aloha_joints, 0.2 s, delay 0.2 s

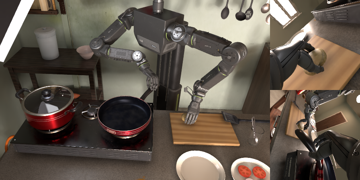R joints 63 9 -100 123 -156 51 -161, 261 186 195, 32 28 -91, -23 95 21, 25, tips 13 21 104, 18 59 106, 3 57 105, -10 53 102, -23 55 92. L joints 33 96 -123 128 -48 -56 156, 170 402 48, 10 -13 -99, -86 -50 -2, 53, tips 13 -6 105, 18 -71 105, 3 -72 105, -11 -70 102, -23 -69 91. Torso joints 922. Camera 1070 956 972, -54 -61 -58, -75 66 0
[0.582, 1.675, -2.155, 2.228, -0.839, -0.973, 2.726, 0.66, 0.013, -0.006, 0.105, 0.018, -0.071, 0.105, 0.003, -0.072, 0.105, -0.011, -0.070, 0.102, -0.023, -0.069, 0.091, 1.102, 0.155, -1.750, 2.152, -2.718, 0.889, -2.804, 0.31, 0.013, 0.021, 0.104, 0.018, 0.059, 0.106, 0.003, 0.057, 0.105, -0.010, 0.053, 0.102, -0.023, 0.055, 0.092, 0.922]

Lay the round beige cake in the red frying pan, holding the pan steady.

[0.563, 1.764, -2.113, 2.302, -0.842, -0.936, 2.693, 0.50, 0.013, -0.008, 0.105, 0.018, -0.070, 0.105, 0.003, -0.072, 0.105, -0.011, -0.066, 0.102, -0.023, -0.068, 0.091, 1.104, 0.153, -1.750, 2.151, -2.716, 0.890, -2.803, 0.12, 0.013, 0.032, 0.102, 0.018, 0.052, 0.104, 0.003, 0.054, 0.104, -0.010, 0.053, 0.102, -0.023, 0.055, 0.092, 0.922]
